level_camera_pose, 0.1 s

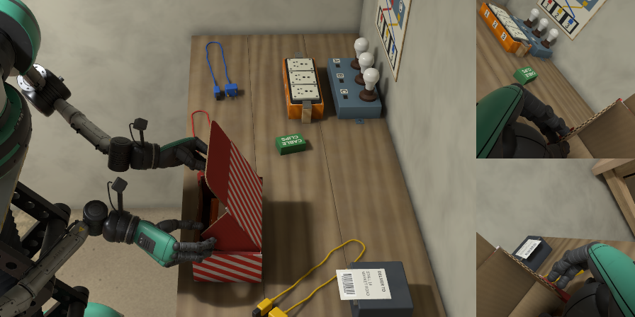R -74 1023 935, 84 29 45, 46 4 -89, 38, tips 14 21 124, 23 74 125, 6 74 126, -10 41 65, -22 39 59. L -52 1025 1150, 86 26 -45, -45 -4 -89, 1, tips 16 -37 124, 24 -53 126, 6 -52 126, -10 -43 56, -22 -42 51. Base. Camera 1155, 0 66 75, 100 0 0
R481756484584529545546504411038t500500500i500500500m500500500r500500500l500500500 L487756538586526455455496411001t500500500i500500500m500500500r500500500l500500500 B500500500

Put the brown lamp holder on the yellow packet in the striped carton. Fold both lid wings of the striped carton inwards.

R474749487584534543545500411038r500499501 L487757537585527455454496411000t502488496i497512495m500506497r500501500l501500501
